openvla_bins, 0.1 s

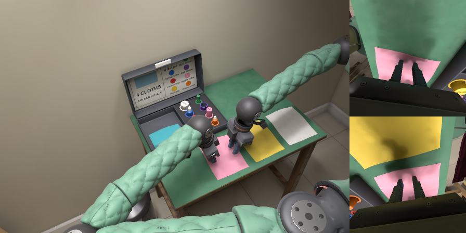R 236 127 1125, -12 73 67, 37 66 -65, 25. L 145 159 1106, 30 58 76, -37 -66 65, 25. Camera 959, -9 -67 -73

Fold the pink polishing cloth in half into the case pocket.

128 129 129 128 128 128 58 128 129 129 128 128 128 57
